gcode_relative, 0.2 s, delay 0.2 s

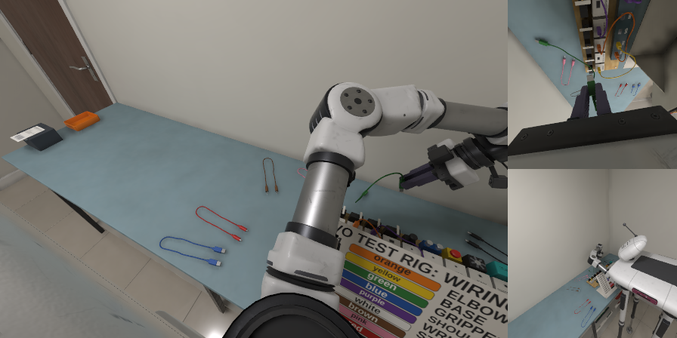R 731 -174 249, -5 50 -86, -99 -12 -1, 13. Base. Camera 243 36 644, 63 31 -71, 44 -90 0

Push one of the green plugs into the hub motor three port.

G91 G1 X-1.3 Y0.5 Z-2.1 A0.4 B0.2 C1.0 S0.0
